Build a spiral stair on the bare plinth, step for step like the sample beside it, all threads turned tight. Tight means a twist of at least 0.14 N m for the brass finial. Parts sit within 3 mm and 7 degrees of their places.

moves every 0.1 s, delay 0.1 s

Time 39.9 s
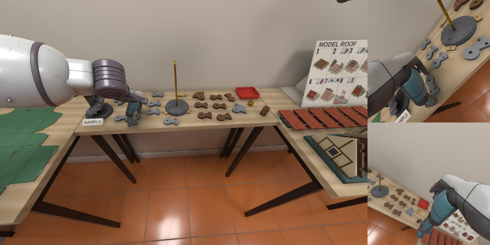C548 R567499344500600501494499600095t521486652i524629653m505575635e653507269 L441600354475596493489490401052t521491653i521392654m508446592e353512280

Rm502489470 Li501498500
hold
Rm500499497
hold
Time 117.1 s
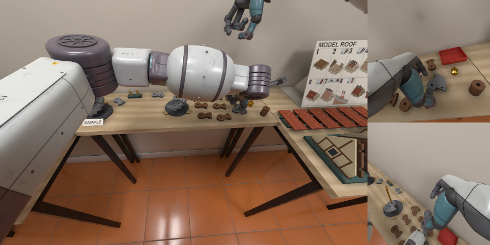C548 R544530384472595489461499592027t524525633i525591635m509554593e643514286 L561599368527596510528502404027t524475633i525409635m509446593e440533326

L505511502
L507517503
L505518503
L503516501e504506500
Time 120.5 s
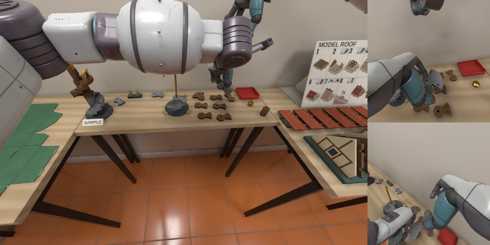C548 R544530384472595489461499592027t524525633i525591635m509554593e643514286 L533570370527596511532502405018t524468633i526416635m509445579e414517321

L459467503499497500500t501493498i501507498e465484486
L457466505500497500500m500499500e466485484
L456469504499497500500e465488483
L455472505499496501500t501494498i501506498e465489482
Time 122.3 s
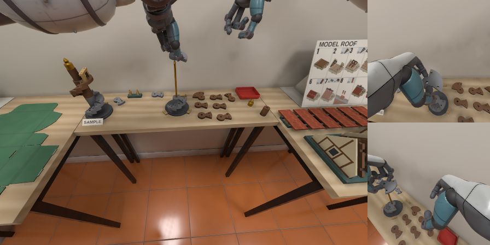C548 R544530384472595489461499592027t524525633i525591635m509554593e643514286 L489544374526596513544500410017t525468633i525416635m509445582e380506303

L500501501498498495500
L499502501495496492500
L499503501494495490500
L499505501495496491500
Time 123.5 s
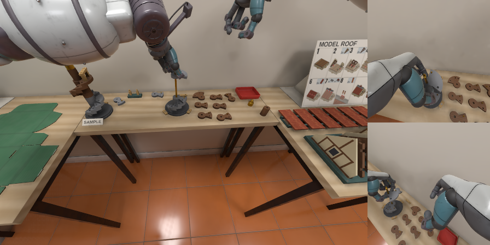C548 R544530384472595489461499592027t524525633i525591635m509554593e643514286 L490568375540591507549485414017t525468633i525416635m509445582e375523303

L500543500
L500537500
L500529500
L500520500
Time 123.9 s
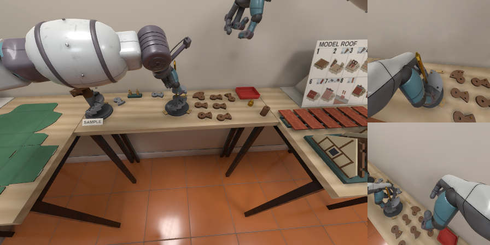C548 R544530384472595489461499592027t524525633i525591635m509554593e643514286 L490584375540591507549485414017t525468633i525416635m509445582e375532303

L500513500
L500506500e500500500
L500503500
Lt500497499
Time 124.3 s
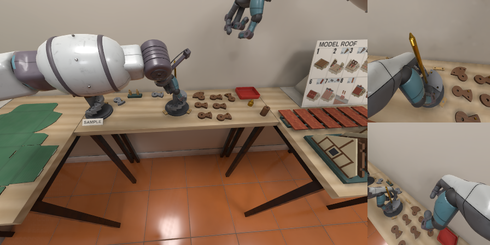C548 R544530384472595489461499592027t524525633i525591635m509554593e643514286 L490589375540591507549485414017t525468633i525416635m509445582e375533304

Lt500496499i501504499m500500499
Li501505499m500500498
Lt500495498i501506498
L501502500499500500500t499496499i500505499
L501501500t500499500i500502500m500500501
L500500500t500501500i500499500
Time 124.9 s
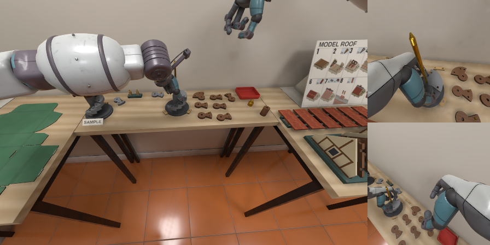C548 R544530384472595489461499592027t524525633i525591635m509554593e643514286 L490589375541591507549484415017t525468633i525416635m509445580e375533304

hold
Lt500502500i500498500
hold
Lt500504500i500497500
Lt500504500i500495500m500501504
Lt499504500i499496500m500500507
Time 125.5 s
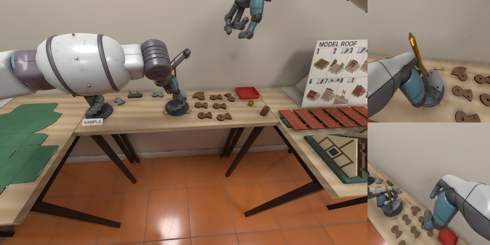C548 R544530384472595489461499592027t524525633i525591635m509554593e643514286 L490589375540591507549484415022t525472633i526413635m509445581e375533304

Lt499500500i499499500m500501509
L499494499t499503500i499497500m500500507
L496486498t499506507i499494506m500500505
L485484495499504501500t497509512i497491511
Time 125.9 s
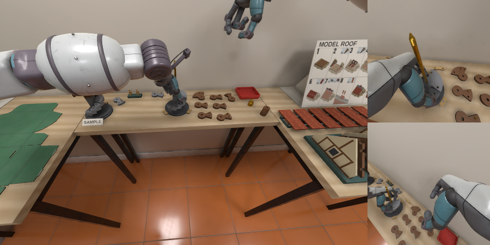C548 R544530384472595489461499592027t524525633i525591635m509554593e643514286 L489587375541591507549484415027t524475633i525409635m509446591e374532303

L473487493498509504500t497510516i497490516e478489482
L472492497497513505500t498508513i498491513e480490483
L479497504497516506500t502508508e488492489
L485502509497517508500t501504503i500497502
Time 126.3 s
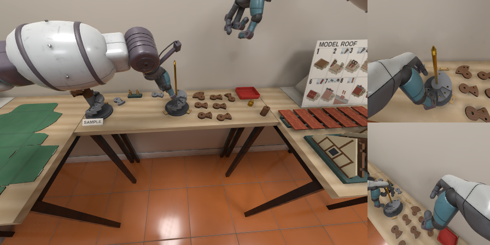C548 R544530384472595489461499592027t524525633i525591635m509554593e643514286 L480582373536593499538484409047t521487651i521395654m509445592e367528297

L488502511498517508500t502502501
L489503511499518508500t501501500
L488502511499518508500t498501500
L488502510500517508500t498501500
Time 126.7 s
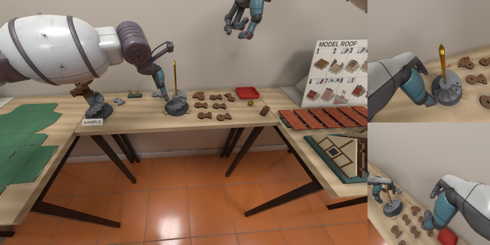C548 R544530384472595489461499592027t524525633i525591635m509554593e643514286 L474584377522597489515485402051t523490653i521393654m509445592e366527297

L488502510500517507500e499495499
L488502510500517507500
L488502510501517508500
L489502509502518508500
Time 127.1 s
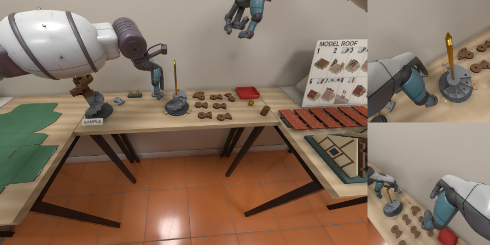C548 R544529384472595489461500592027t524525633i525591635m509554593e643513286 L468584381508598484491485401051t522491653i521393654m509445592e367525297

L489502509502518508500
L489502508502517507500
L488503508503517507500e498497498
L488503509504518507500
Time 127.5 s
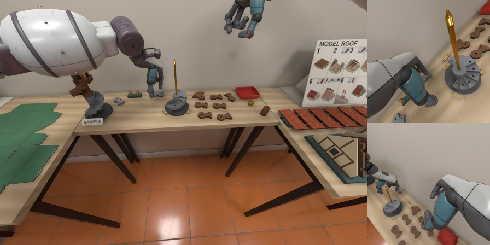C548 R544529384472595489461499592027t524525633i525591635m509554593e643514286 L463585385493599488468486406051t522491653i521393654m509445592e367525297

L488502509504518507500
L488503508504517507500
L487503507504517507500
L487503507505517506500
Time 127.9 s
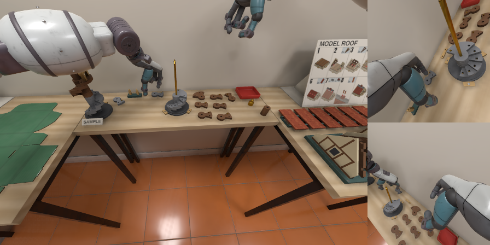C548 R544529384472595489461499592027t524525633i525591635m509554593e643513286 L457586389480598497446487417051t522491653i521393654m509445592e366525296

L487503508506517505500e494499494
L487503508506517505500e494500494
L487502507506517505500
L489504505505515504500
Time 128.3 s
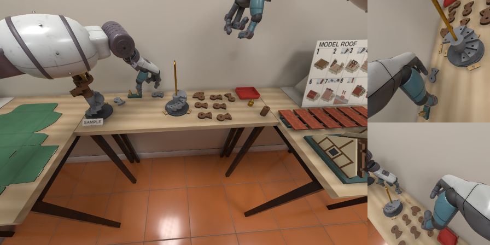C548 R544530384472595489461499592027t524525633i525591635m509554593e643514286 L451588393473596511427488432051t521491653i521393654m509445592e363527293

L491503505504512503500
L494501504503508502500
L496500502502505502500
L498500501501503501500
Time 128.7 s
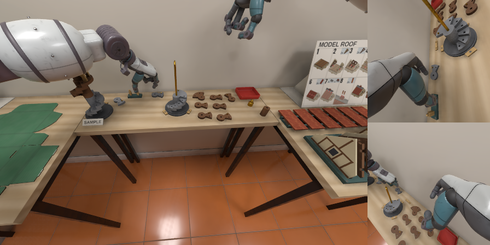C548 R544530384472595489461499592027t524525633i525591635m509554593e643514286 L448589395472594521418488444051t521491653i521393654m509445592e361528292

L499501501
L499501501500501500500
hold
hold
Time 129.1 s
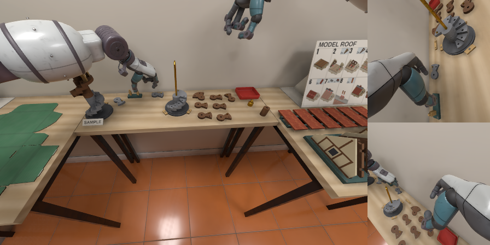C548 R544530384472595489461499592027t524525633i525591635m509554593e643514286 L447589396472593523417488446051t522491653i521393654m509445592e361529292

hold
L500506500
L500513500
L499518501
L499519501501500500500e500505500
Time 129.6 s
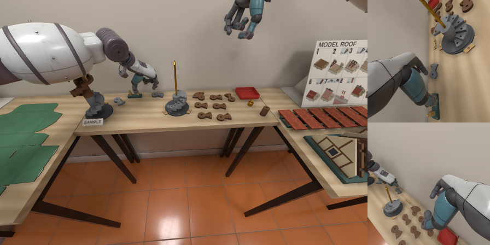C548 R544530384472595489461499592027t524525633i525591635m509554593e643514286 L447592396472593522417488446051t522491653i521393654m509445592e361531292

L500515500
L500510499
L500506500
hold
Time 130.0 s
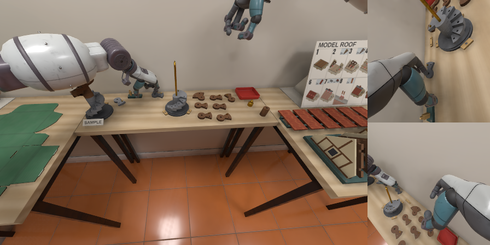C548 R544531384472595489461499592027t524525633i525591635m509554593e643514286 L447598396472593523417488446051t522491653i521393654m509445593e361533292

hold
hold
L500501495
L501502489i501500500
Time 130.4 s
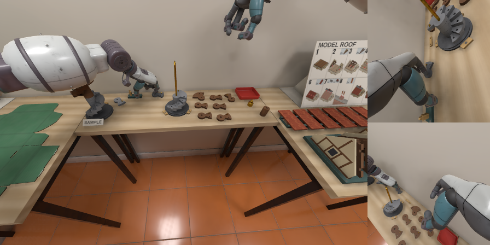C548 R544531384472595489461499592027t524525633i525591635m509554593e643514286 L447599395472593523417488446051t522491653i521393654m509445593e360533291

L501502483
L501501480
L501501479i501501501
L502501478e492497491
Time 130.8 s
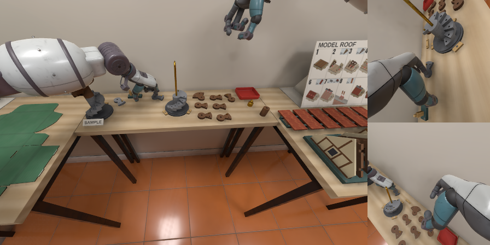C548 R544530384472595489461499592027t524525633i525591635m509554593e643514286 L448599388472593524417489446052t521491653i521393654m509445593e357533288

L502501479e492496491
L501501480
L500502484
L501502489
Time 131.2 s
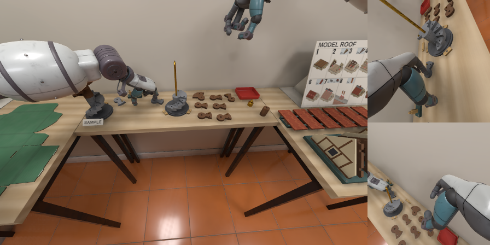C548 R544530384472595489461499592027t524525633i525591635m509554593e643514286 L448599379472593524417489446051t521491653i521393655m509445592e353532284

L501502493
Li501501500
hold
L499501499
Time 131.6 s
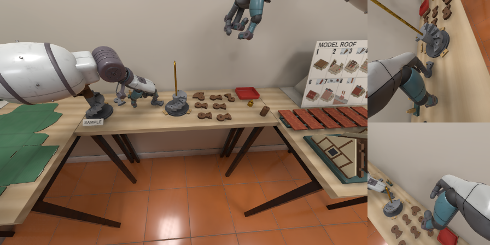C548 R544530384472595489461499592027t524525633i525591635m509554593e643514286 L448599378472593524417489446051t521491653i521394655m509445592e353532283

hold
Li501500499
Li500500499
L500501500
L500500494
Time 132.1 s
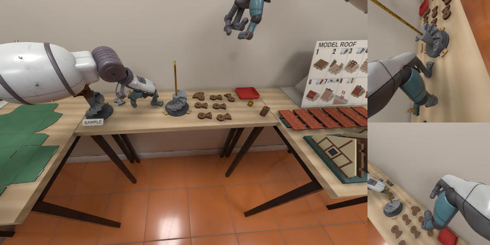C548 R544530384472595489461499592027t524525633i525591635m509554593e643514286 L448599377472593523417488446051t521491653i522394654m509445592e353532283

L499500487501500500500
L498500482i500500501
L497500479
L497500478e490497487
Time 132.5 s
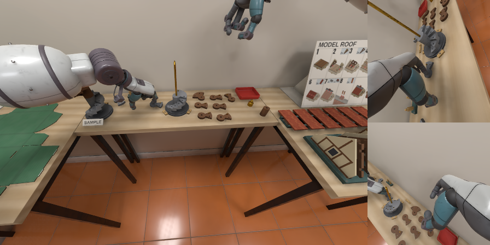C548 R544530384472595489461499592027t524525633i525591635m509554593e643514286 L448599372472593524417489446051t521491653i521393654m509445593e349533279

L497501478
L498501479
L498501480
L498501484
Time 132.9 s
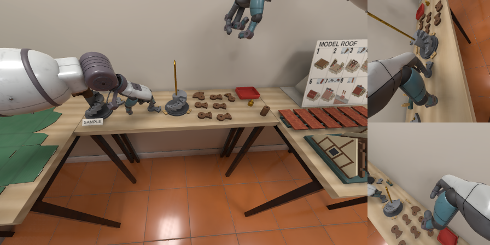C548 R544530384472595489461499592027t524525633i525591635m509554593e643514286 L447598362472593525417489446051t521491653i521393655m509445593e345532273

L498501489
L499502494i501501500
L499502497
hold
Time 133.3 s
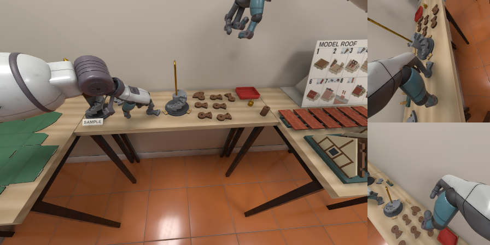C548 R544530384472595489461499592027t524525633i525591635m509554593e643514286 L446598358472593525417489446051t521491653i521393655m509445593e344533271

hold
hold
L500495501499499499500t500497500i500504499
L502489502498497497500t500494496i500507493
